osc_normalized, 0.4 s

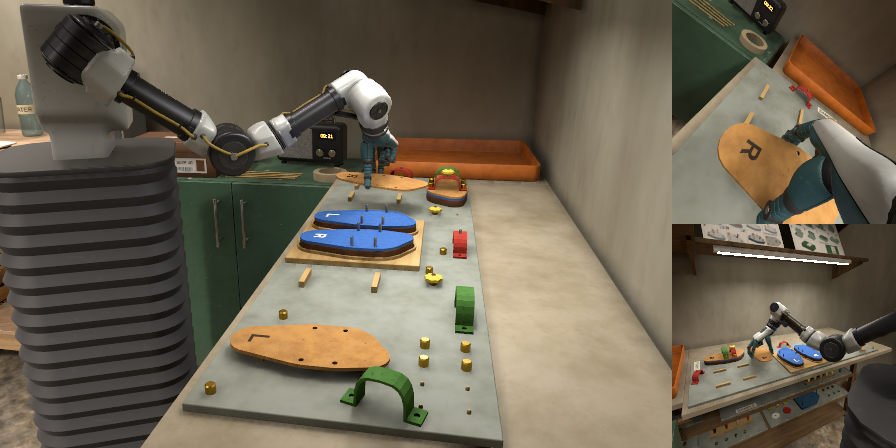R 617 -79 92, 1 1 -100, 49 87 2, 92, tips 15 -7 125, 24 99 126, 7 102 125, -10 43 56, -22 42 51. Base. Camera 216 -1326 429, 23 92 -33, 97 -24 -1

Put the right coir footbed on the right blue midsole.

[-0.001, -0.002, 0.000, 0.000, 0.000, 0.000, -0.61, 0.000, 0.000, 0.000, 0.000, 0.000, 0.000, 0.000, 0.000, 0.000, 0.000, 0.000, 0.000, 0.000, 0.000, 0.000, -0.229, -0.476, -0.069]
